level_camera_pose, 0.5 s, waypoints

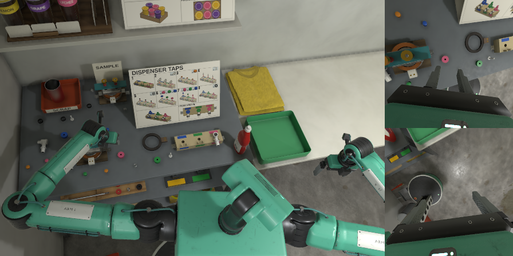R 673 1112 504, 0 100 0, 100 0 0, 110. L -240 1273 686, 21 94 28, 97 -17 -14, 40. Base. Camera 1453, 8 85 52, 100 -10 0
R668778376500600500600500500110 L440818421521594528597483486040 B500500500

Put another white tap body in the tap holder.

L393835411494595530594496532040
